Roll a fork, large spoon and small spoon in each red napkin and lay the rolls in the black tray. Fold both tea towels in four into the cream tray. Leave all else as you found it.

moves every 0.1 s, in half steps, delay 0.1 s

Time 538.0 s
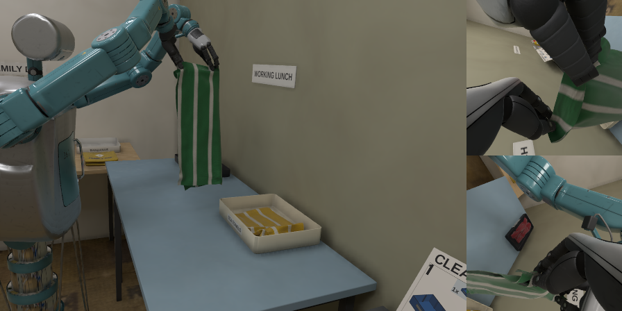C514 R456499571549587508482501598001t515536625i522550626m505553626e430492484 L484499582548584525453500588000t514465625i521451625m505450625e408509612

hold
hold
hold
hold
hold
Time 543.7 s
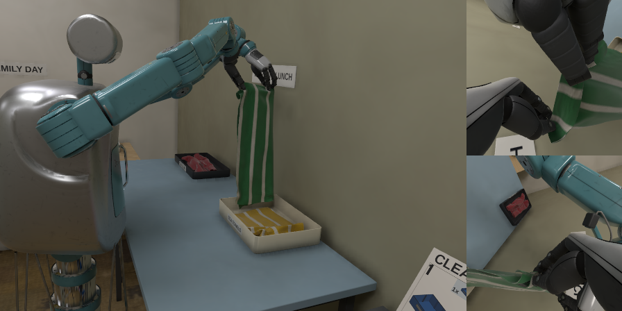C514 R510514569554584510481500598001t515536625i522550626m505554626e470498478 L535514584543585530443500582000t514465625i521451625m505450625e449516601

hold
hold
hold
hold
hold
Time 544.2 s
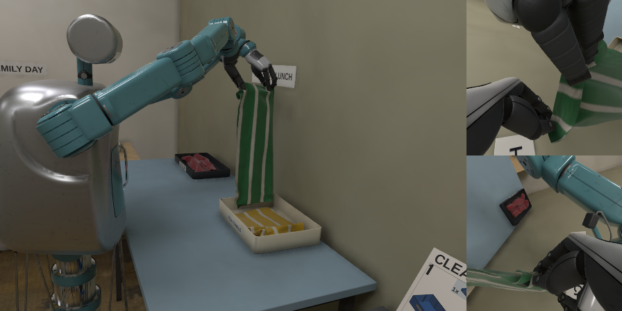C514 R510514569554584510481500598001t515536625i522550626m505554626e470498478 L535514584543585530443500582000t514465625i521451625m505450625e449516601

hold
hold
hold
hold
hold
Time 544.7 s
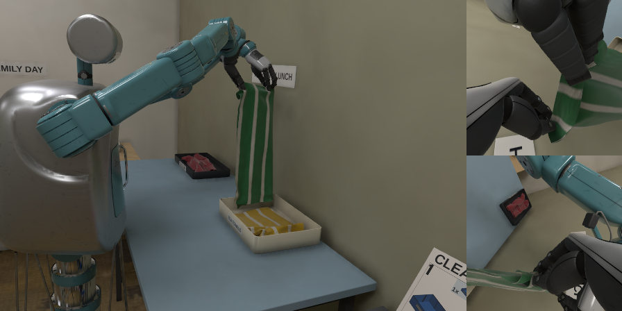C514 R510514569554584510481500598001t515536625i522550626m505554626e470498478 L535514584543585530443500582000t514465625i521451625m505450625e449516601

hold
hold
hold
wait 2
R500504502 L499504504
R499508506500500502500 L499508506
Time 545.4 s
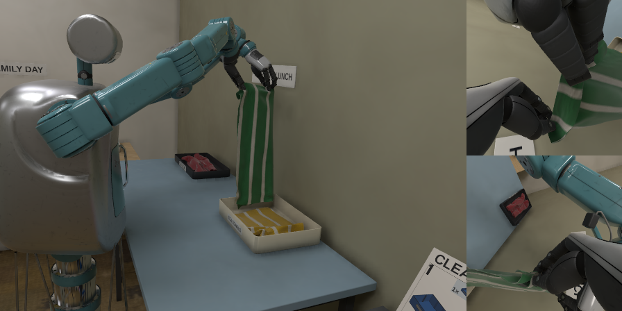C514 R510514569554584510481500598001t515536625i522550626m505554626e470498478 L535514584543585530443500582000t514465625i521451625m505450625e449516601

R496514507 L498516508498500500500
R496520507 L498522510498500502500
R499526506500498502500 L501528506
R502530502500496502500 L504530501498500502500
R508526490500496502500 L510526490497500503500
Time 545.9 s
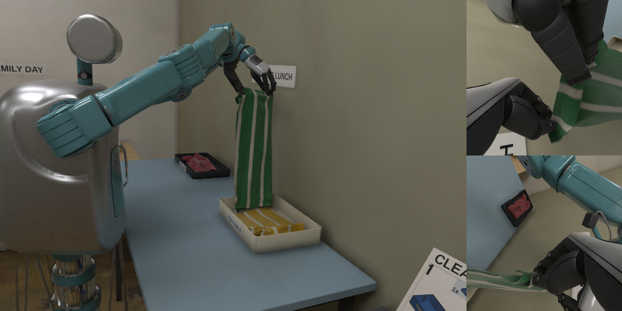C514 R510519571552585511480500598001t515536625i522550626m505554626e471500479 L535519585543585530443500582000t514465625i521451625m505450625e449519603

R511522478499498504500e518500473 L513520476
R515516470499498504500e517498467 L515516468
R513512470e519502467 L515514468500500502500
R512512472500498502500 L515512470500502502500
R513512470499500504500 L515512468
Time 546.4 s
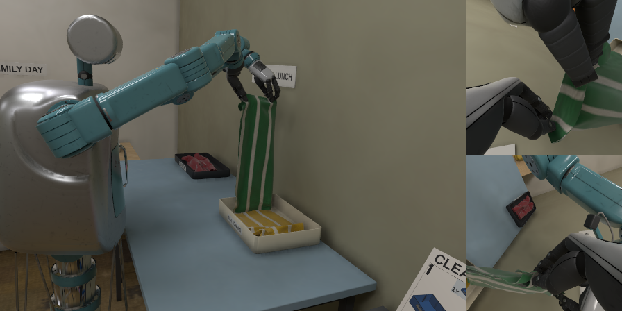C514 R513524565550586511478500598001t515536625i522550626m505553626e476501473 L538524579541587528443500582000t514465625i521451625m505450625e451522601

R515512468 L515512468498502502500
R513510470499500504500 L515512468
R512512472 L515512468
R512514472499500504500 L515514470500502500500
R512516472499502504500 L513516470500502502500
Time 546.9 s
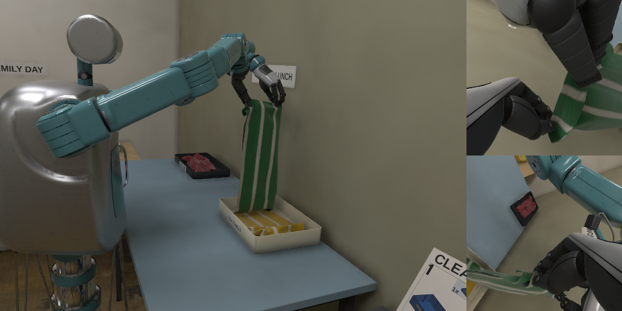C514 R516527558548587511478500598001t515536625i522550626m505553626e480503465 L542527571540588527444500583000t514465625i521451625m505450625e455522595

R512516472499502504500 L513516470
R512518474 L514518472
R512518474499500504500 L514520474498502500500
R511520476 L512522474498502502500
R511520476497500503500 L512522474
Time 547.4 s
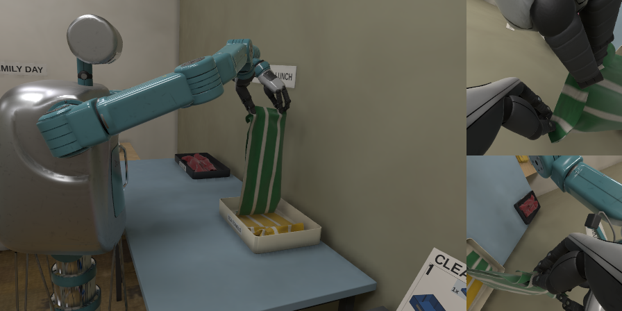C514 R520532550544589510479499598001t515536625i522550626m505553626e484507457 L546532563539588525446500584000t514465625i521451625m505450625e458524590

R509522475497502503500e507504479 L512522474
R509522477499502504500e507504479 L511522476
R508520481 L511522480500500502500
R507520485500500502500 L508520483
R504514489500500502500 L507514487
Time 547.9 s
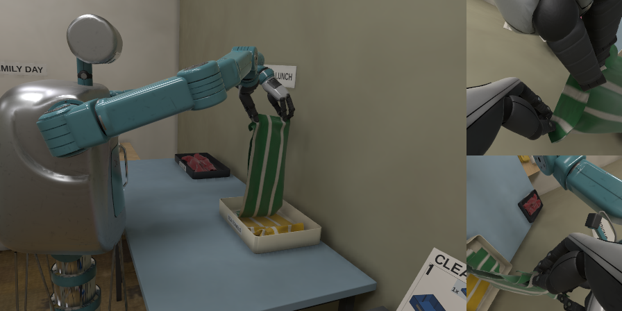C514 R522538545542590509480500598001t515536625i522550626m505553626e486508452 L548538557538589525446500584000t514465625i521451625m505450625e459526587

R502508492 L504510493498502500500
R501504496 L501504496
L500500500500500500500
hold
L500500500
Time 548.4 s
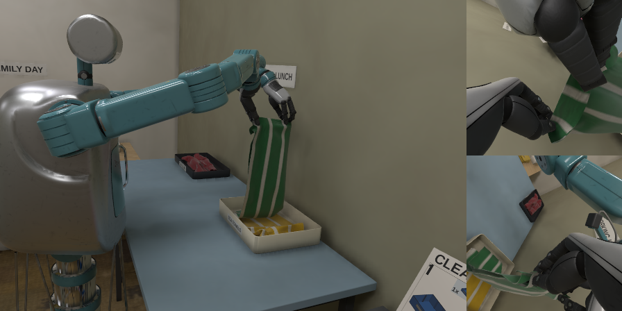C514 R522539543542591509480500598001t515536625i522550626m505553625e487510451 L549539556538589524446500584000t514465625i521451625m505450625e460527586

hold
hold
hold
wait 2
R501502496 L503502497
R504504491500500502500 L504504491
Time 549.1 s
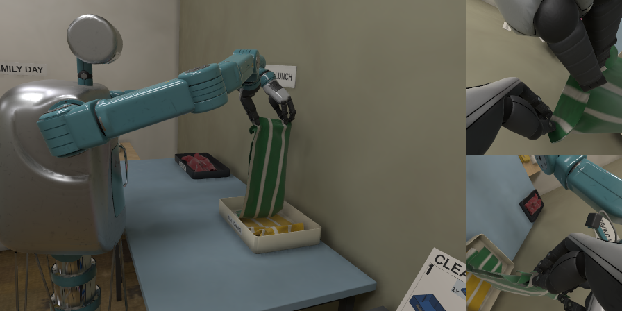C514 R522539543542591509480500598001t515536625i522550626m505553625e487510451 L549539556538589524446500584000t514465625i521451625m505450625e460527586

R507508485 L507508485
R508508481500500502500 L509512479
R509512475500500502500 L510514473
R510514472499500504500 L511516470
R513516468499500504500 L513516468500500502500
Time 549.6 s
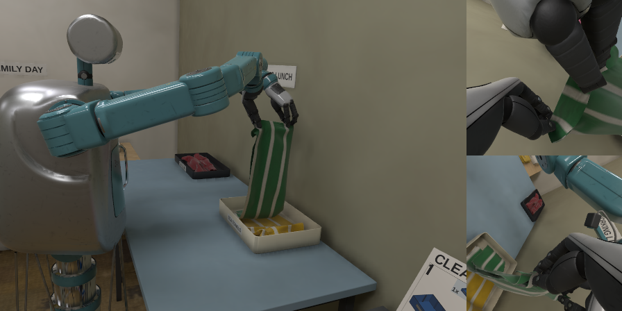C514 R524541539540591508480500598001t515536625i522550626m505553625e488511447 L551542551538589524446500584000t514465625i521451625m505450625e461528582

R513518470499500504500 L513518468
R513518470499500504500 L513516470
R511518470499500504500 L513518470
R513516468499500504500e503506478 L513518470498500500500
R513516468499500504500 L513518468
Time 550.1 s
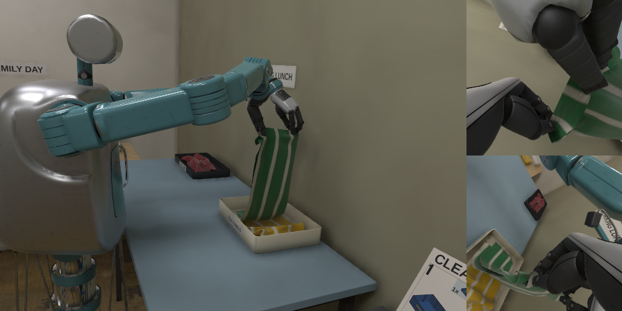C514 R528547531536593508480500598001t515536625i522550626m505553625e489516440 L554546542537590524446500584000t514465625i521451625m505450625e464528574

R513516470499500504500 L513518470
R510518472497500503500 L511518468
R510518472497500503500 L511518470e504492472
R513518470499500504500 L513518470e505490468
R513518470499500504500 L513518470e503488468
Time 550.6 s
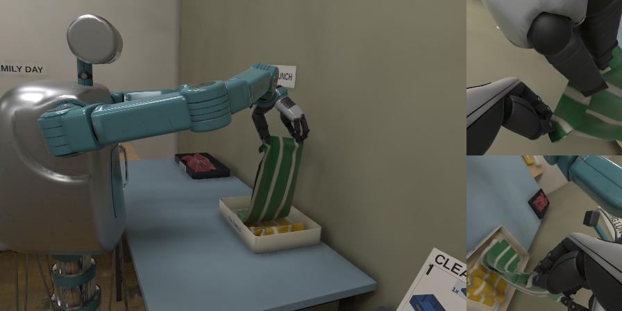C514 R530551523533594506480500598001t515536625i522550626m505553625e490518435 L557551535537590524446500584000t514465625i521451625m505450625e465528568

R513520470499500504500 L511520468e504490464
R513518470499500504500 L513516470e503492458
R510518472 L511518470
R510518473500500502500 L512518474
R509512479500500502500 L509512477
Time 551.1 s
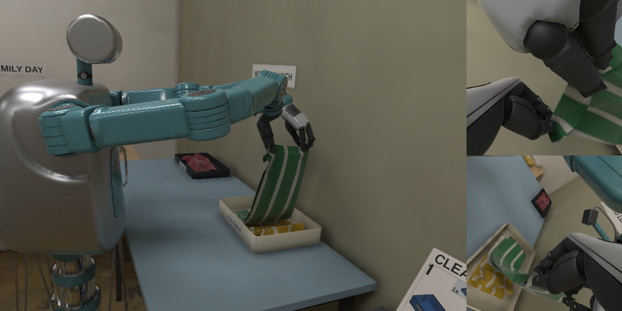C514 R534556516530595506480500598001t515536625i522550626m505553625e490522430 L560556527537590524446500584000t514465625i521451625m505450625e465526557

R505510485 L503510484e495490450
R504506491500500502500 L502508490e494490460
hold
hold
R500500500
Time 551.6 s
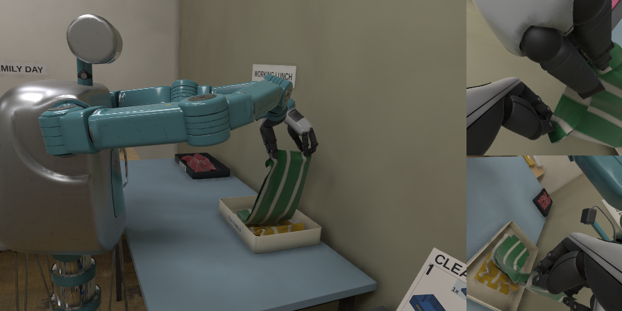C514 R535558512529596506480500598001t515536625i522550626m505553625e490523428 L562558523537590524446500584000t514465625i521451625m505450625e464524547

R500500500
hold
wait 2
R498494500 L498496500
R496490499500500498500 L498490498e501502513
R496482499 L497482497502500498500e504498521
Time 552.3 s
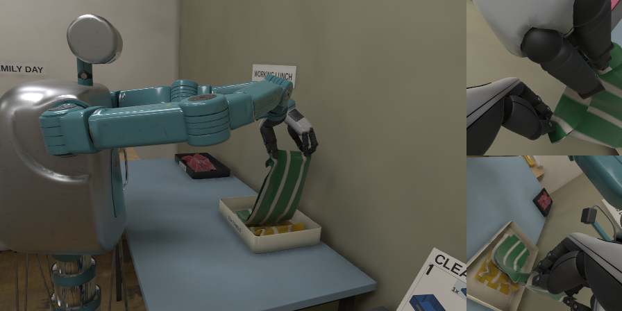C514 R535558512529596506480500598001t515536625i522550626m505553625e490523428 L562558523537590524446500584000t514465625i521451625m505450625e464524547

R497478497500500498500 L496478499502500498500
R495474497501500496500 L496476499500500498500
R495476497 L497476497500500498500
R496480499500500498500 L496480499
R496486499500500498500 L497486497500500498500
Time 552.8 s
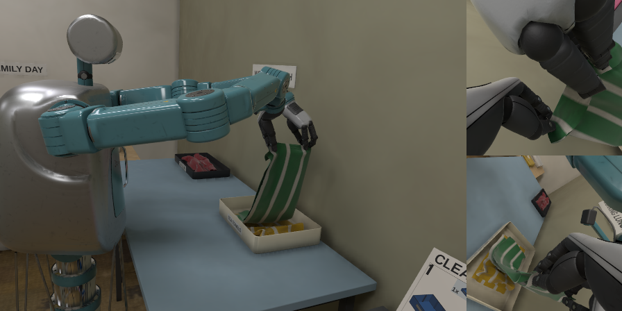C514 R534552511531595506480500598001t515536625i522550626m505553625e489521427 L561552523539589525446500584000t514465625i521451625m505450625e464523551

R498492500 L498494500500500498500
hold
hold
hold
hold
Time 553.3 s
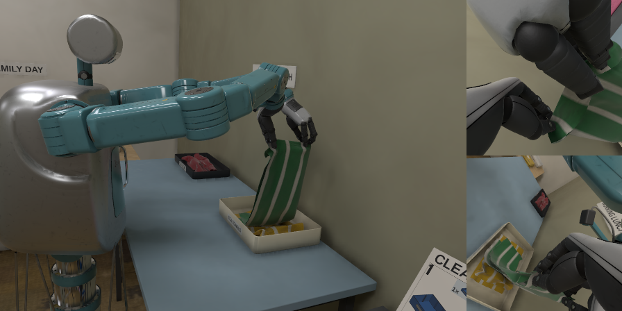C514 R534550511532595507480500598001t515536625i522550626m505553625e489520427 L560551522539588525446500584000t514465625i521451625m505450625e465522553

hold
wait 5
B499507500
B497519500
B495529500
B495528500
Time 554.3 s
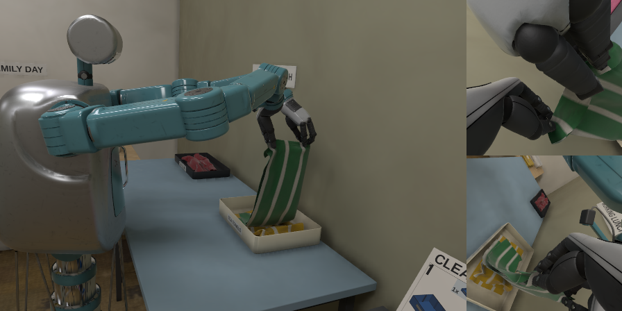C514 R533551513532595507480500598001t515536625i522550626m505553625e488520430 L559551524539588525446500584000t514465625i521451625m505450625e463522556

B497516500
hold
hold
hold
hold
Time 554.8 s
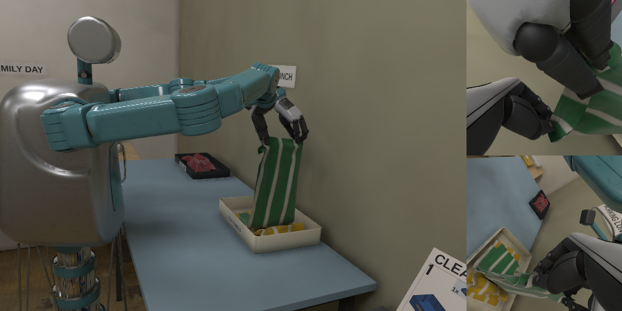C514 R530551521532595507480500598001t515536625i522550626m505553625e485520437 L556551532539588525446500584000t514465625i521451625m505450625e460523563

hold
hold
hold
hold
hold
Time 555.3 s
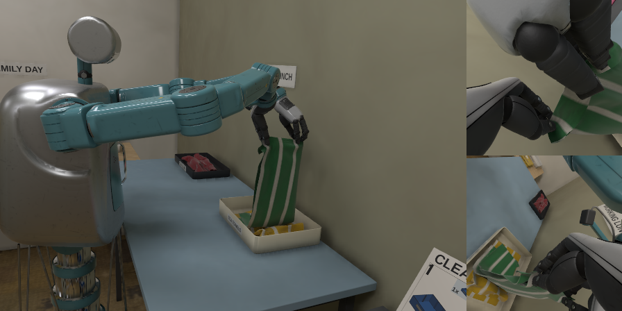C514 R529551521532595507480500598001t515536625i522550626m505553625e485520437 L556551532539588525446500584000t514465625i521451625m505450625e460522563

hold
hold
R499496504 L499496504
R496490507500500498500 L496490507
R493484513 L495484513
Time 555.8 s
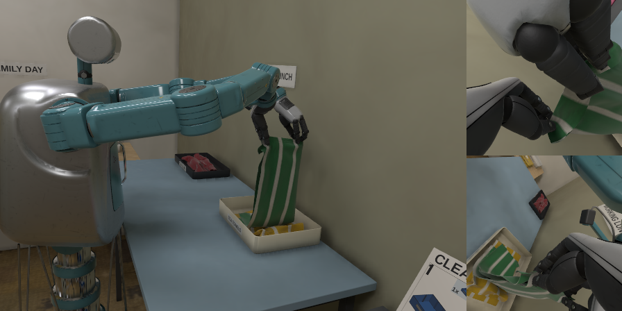C514 R529550522532594507480500598001t515536625i522550626m505553625e485519438 L556550533539588525446500584000t514465625i521451625m505450625e460522565

R490480516501500496500 L492480517
R489476520501500496500 L491474523e496484536
R488472526501500496500 L488472526500500498500e495480540
R488468528501500494500 L488470528
R486468528501500494500 L488468528
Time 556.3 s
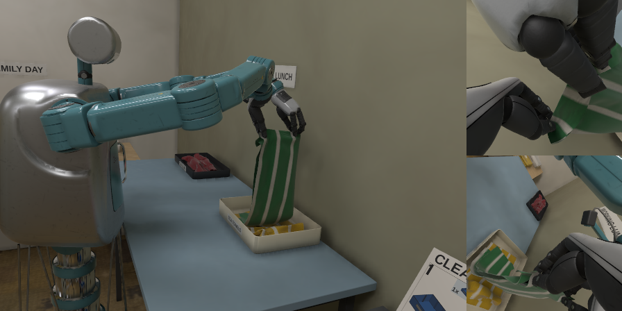C514 R527543527535593507480500598001t515536625i522550626m505553625e484514441 L554544538540588525446500584000t514465625i521451625m505450625e459518574

R486476528501500496500 L488476528502500500500
R490472528501500496500 L492472529
R488470528501500494500 L490470528
R486470528501500494500 L486468528
R485470530501500494500 L485472530
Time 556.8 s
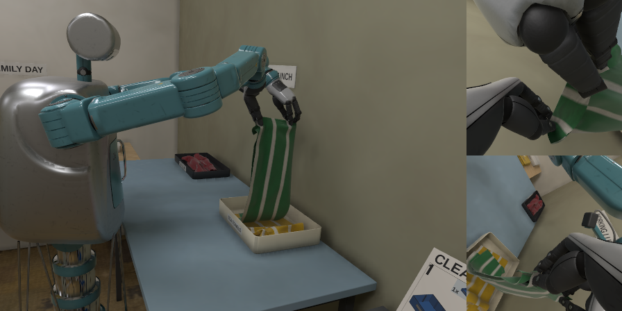C514 R524537534539592508480500598001t515536625i522550626m505553625e484511445 L551537545540588526446500584000t514465625i521451625m505450625e458517579

R487472530 L489474530500500498500
R487472530501500494500 L489474530
R487472530501500494500 L487472530
R485472530501500494500 L487472530
R485474530501502494500 L487474532e487482522
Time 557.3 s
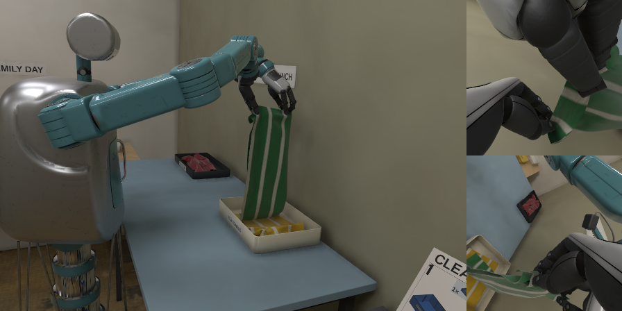C514 R521529542543590509480500598001t515536625i522550626m505553625e482507452 L548530553541587526446500584000t514465625i521451625m505450625e456514586

R485476532501502494500e488482526 L487476532502500498500
R485476533501502494500 L487476534
R485472533501502494500 L487474532
R485476532501500494500 L487476532
R487476532 L489476532
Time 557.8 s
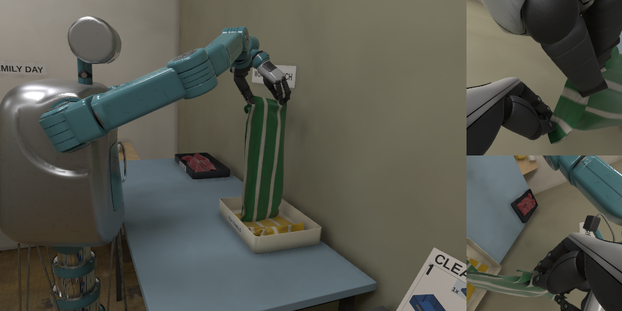C514 R516522551548587509482500598001t515536625i522550626m505553625e479501461 L543522562542587527446500584000t514465625i521451625m505450625e453510593

R487476532 L489476532
R485476532 L487478532
R485478533 L484480535
R484486535 L484486535
R484492537 L486494538
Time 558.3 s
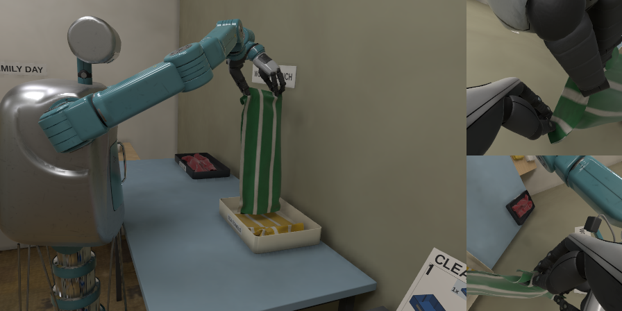C514 R513516560549587509481500598001t515536625i522550626m505553625e475499470 L540516571542587527446500584000t514465625i521451625m505450625e450508598

R483496539 L485498540
R485498540 L485500540
R487500534 L486500536
R488500528 L490500528
R492500519 L492500519
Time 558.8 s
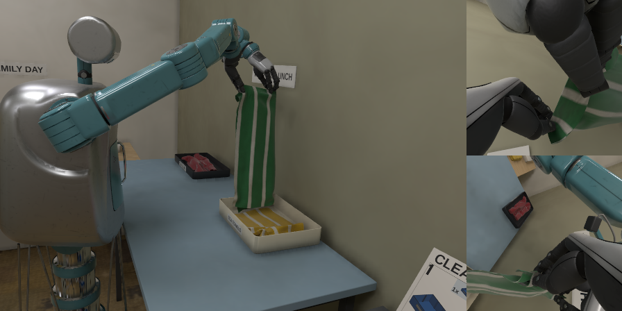C514 R509516569549587509481500598001t515536625i522550626m505553625e472499478 L536516580542587527446500584000t514465625i521451625m505450625e447509604

R493500515 L495502513
L498502508
L499500504
hold
hold
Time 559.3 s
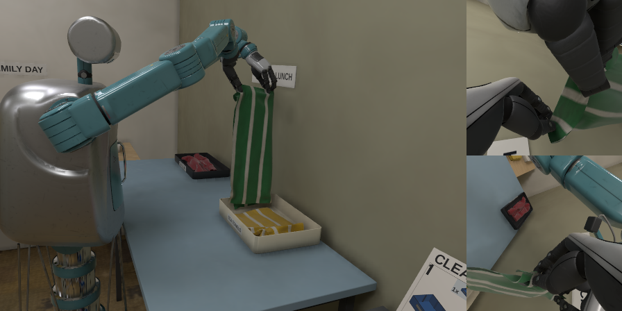C514 R508516572549587509481500598001t515536625i522550626m505553625e471499482 L535516583542587527446500584000t514465625i521451625m505450625e446510607

hold
hold
hold
hold
hold
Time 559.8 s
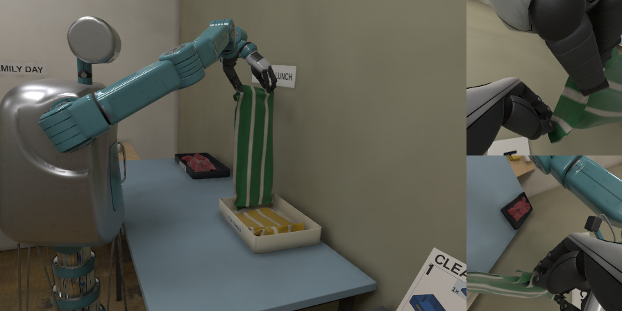C514 R508516572549587509481500598001t515536625i522550626m505553625e471499482 L535516583542587527446500584000t514465625i521451625m505450625e446510607

hold
hold
hold
hold
hold
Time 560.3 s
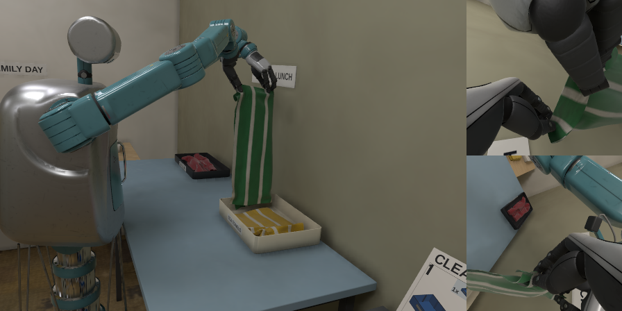C514 R508516572549587509481500598001t515536625i522550626m505553625e471499482 L535516583542587527446500584000t514465625i521451625m505450625e446510607

hold
hold
hold
hold
hold
hold
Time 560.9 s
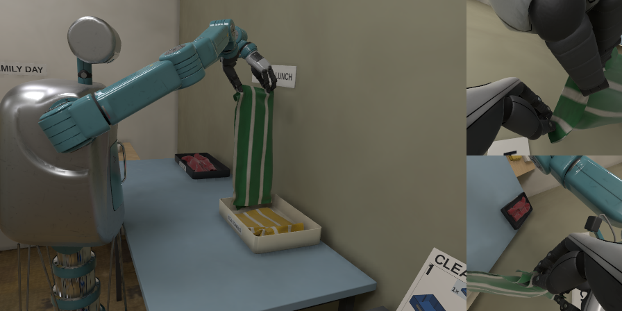C514 R508516572549587509481500598001t515536625i522550626m505553625e471499482 L535516583542587527446500584000t514465625i521451625m505450625e446510607

hold
hold
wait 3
R500500502 L500502502
R497502505e493492503 L499504504
R496504507e495494505 L498504508
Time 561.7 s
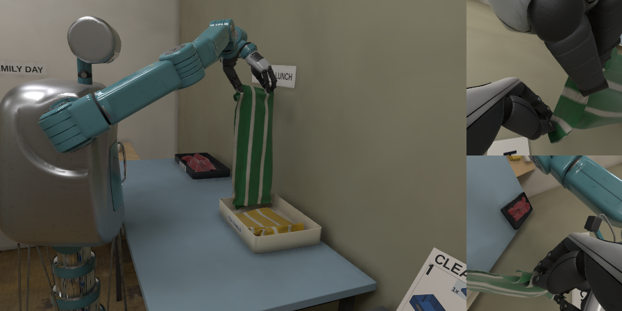C514 R508516573549587509481500598001t515536625i522550626m505553625e470498482 L535516583542587527446500584000t514465625i521451625m505450625e446510607

R496504507 L496506509
R497510505 L497512505
R497516503 L500516502
R500516498 L502516498
R504516493 L503516495
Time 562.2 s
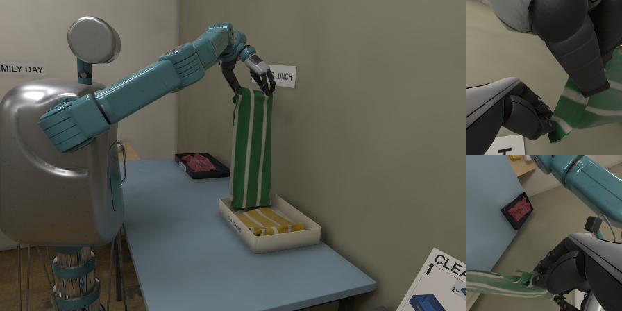C514 R507519574549587509481500598001t515536625i522550626m505553625e471499482 L534519584542587527446500584000t514465625i521451625m505450625e445512609

R504514489 L504516491
R504514489 L504514489
R504514491 L504514491
R502516492 L504516493
R501516494 L503518495e494502507
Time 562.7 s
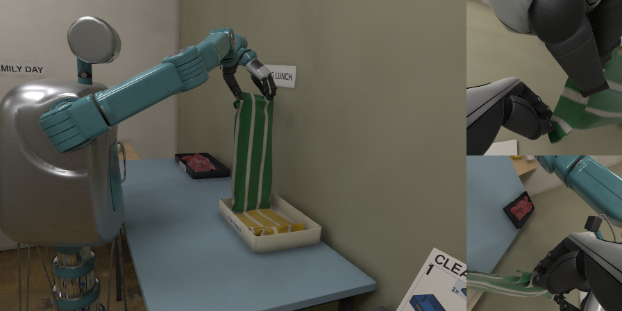C514 R508523571549587509481500598001t515536625i522550626m505553625e473501478 L535523582542587527446500584000t514465625i521451625m505450625e446514609

R502516492 L503518495e494506507
R504514491 L504514493
R504512489500500502500 L507512487
R505508485 L507510485
R505506485500500502500 L505510485
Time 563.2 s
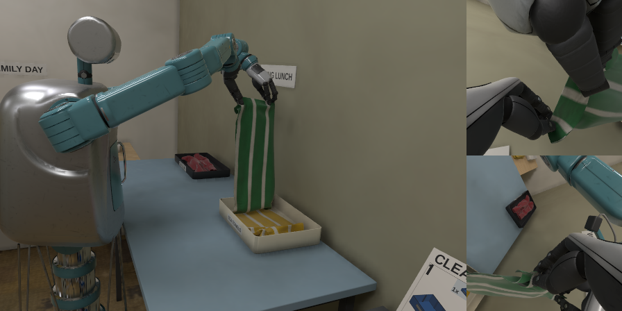C514 R509527569548587509482500598001t515536625i522550626m505553625e475502475 L536526580542587527446500584000t514465625i521451625m505450625e446516610

R505506485 L505508485
R505506485500500502500 L508508483
R508506483 L508506483
R508506483500500502500 L508506483
R506504483 L507506485
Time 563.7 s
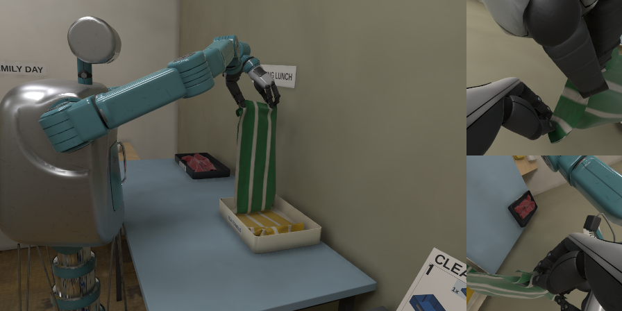C514 R511529564547588509482500598001t515536625i522550626m505553625e478504470 L538528575542587527446500584000t514465625i521451625m505450625e448516607

R505504485500500502500 L507506485
R508504483 L508504483
R508504483500500502500e501496484 L508504483500500502500
R506504483500500502500 L508506483
R506504483500500502500 L506506483
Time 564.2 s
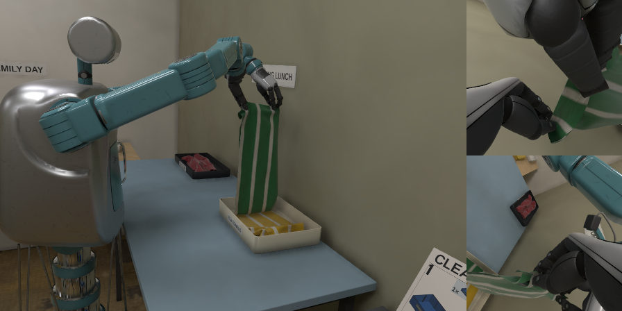C514 R513530560546589509482500598001t515536625i522550626m505553625e479504466 L540530571541587527446499584000t514465625i521451625m505450625e450517604

R506506483 L505506485498500500500
R508506483500500502500 L507506485
R508506483 L508506483
R505506485500500502500 L508506483
R505506485 L507508485500500502500
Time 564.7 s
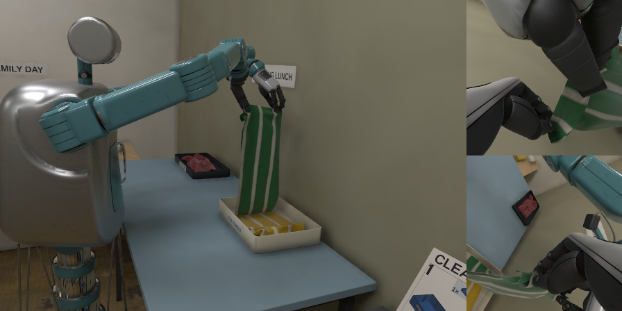C514 R515531556544589509482500598001t515536625i522550626m505553625e480505462 L542531566541587526446500584000t514465625i521451625m505450625e452517601

R507508485500500502500 L507508485
R507508485 L507508485
R505508485500500502500 L507508485
R505508485 L505510485
R505508485500500502500 L505510485
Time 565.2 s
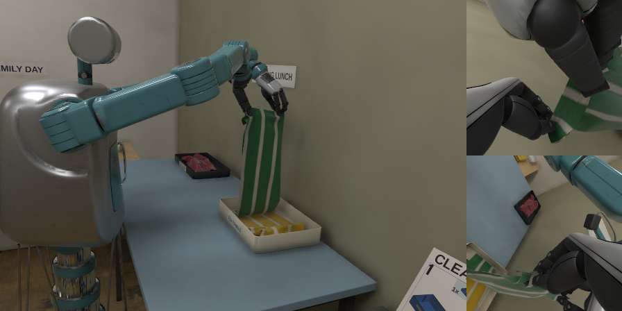C514 R517534552543590508482500598001t515536625i522550626m505553625e482507459 L543534563540588526446500584000t514465625i521451625m505450625e453518598

R505508487 L504508489
R504508489498500502500 L504506491500500502500
R504506493 L504506493
L503504495
R500500498
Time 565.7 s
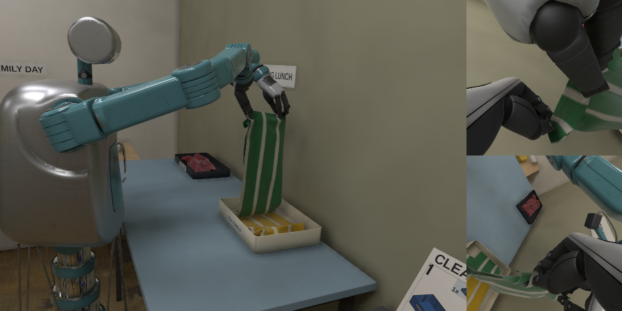C514 R518535549542591507482500598001t515536625i522550626m505553625e482508457 L544535560539588526446500584000t514465625i521451625m505450625e454518596

R500500498
L500500500
hold
hold
hold
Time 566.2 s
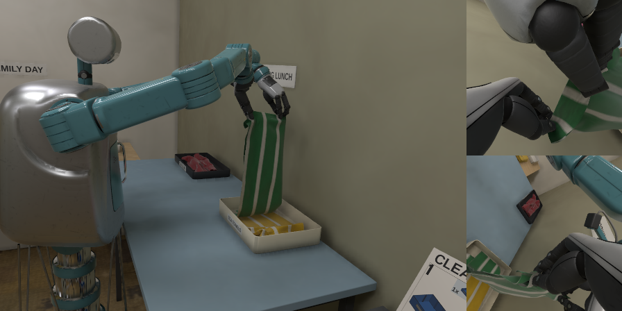C514 R518536549542591507482500598001t515536625i522550626m505553625e482508457 L545535560539588526446500584000t514465625i521451625m505450625e454518595

hold
hold
hold
R500502498 L503504497
R501506494502500502500 L504506493
R504512489 L504512489
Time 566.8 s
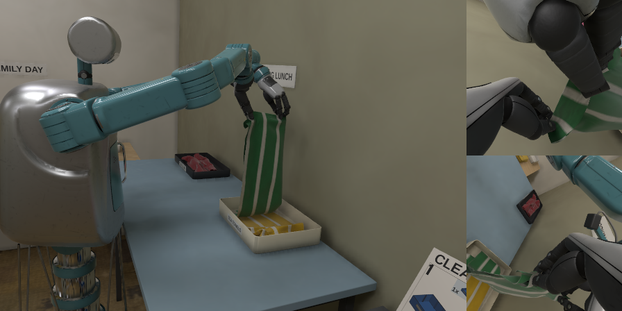C514 R518536548541591508482500598001t515536625i522550626m505553625e483509456 L545536559539588526446500584000t514465625i521451625m505450625e455518595

R508514483499500504500 L505514485
R509518479499500504500 L508518481498500500500
R509520479499500504500 L511522480498500502500
R509522477499500506500 L509524477
R509522477499500506500 L509524477e505502487
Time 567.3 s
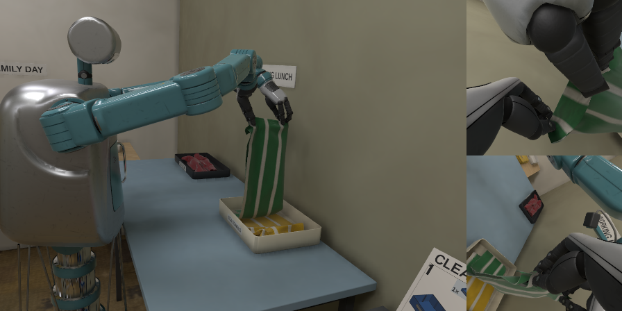C514 R520540544538592507482500598001t515536625i522550626m505553625e484511453 L547540555539589525446500584000t514465625i521451625m505450625e456520593

R509524477499500506500 L509524477
R511524478499500504500 L509524477
R511526478499500504500 L511526478500500502500
R509524477499498504500 L511526478
R509524477499498504500e501508484 L509524479
